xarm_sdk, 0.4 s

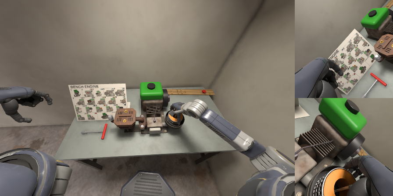R 495 -149 164, -1 -2 -100, 95 30 -2, 93, tips 16 -13 123, 21 95 125, 4 96 126, -13 91 121, -28 89 109. L 297 434 423, 0 -1 -100, -98 18 0, 44, tips 15 -6 120, 15 -88 122, 7 -44 74, -10 -40 66, -21 -39 59. Base. Head 5 47. Camera 112 7 731, 68 5 -73, 8 -100 0
right.set_servo_cartesian([494.7, -149.5, 163.9, -178.9, 0.9, 107.5])
right.set_gripper_position(828)
right.move_thumb(15.7, -13.4, 122.6)
right.move_index(21.2, 94.5, 125.2)
right.move_middle(3.7, 95.7, 125.7)
right.move_ring(-12.7, 91.1, 121.3)
right.move_little(-27.7, 89.3, 108.7)
left.set_servo_cartesian([297.1, 434.0, 422.9, 179.8, -0.4, -100.1])
left.set_gripper_position(394)
left.move_thumb(15.1, -6.1, 120.4)
left.move_index(14.7, -87.7, 121.8)
left.move_middle(6.6, -43.5, 73.7)
left.move_ring(-9.7, -40.3, 65.9)
left.move_little(-21.5, -39.4, 59.4)
base.move(0.0, 0.0, 0.0)
head.move(4.6, 47.0)

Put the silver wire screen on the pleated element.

right.set_servo_cartesian([494.9, -150.0, 158.6, -178.9, 0.9, 107.5])
right.set_gripper_position(843)
right.move_thumb(15.5, -15.2, 122.0)
right.move_index(21.0, 96.2, 125.3)
right.move_middle(3.7, 97.2, 125.7)
right.move_ring(-12.7, 93.1, 121.3)
right.move_little(-27.7, 90.3, 108.7)
left.set_servo_cartesian([297.0, 434.0, 423.1, 179.8, -0.4, -100.1])
left.set_gripper_position(395)
left.move_thumb(15.1, -6.0, 120.4)
left.move_index(14.8, -86.8, 121.2)
left.move_middle(6.6, -43.5, 73.6)
left.move_ring(-9.7, -40.4, 66.0)
left.move_little(-21.3, -39.4, 59.5)
base.move(0.1, 0.1, 0.0)
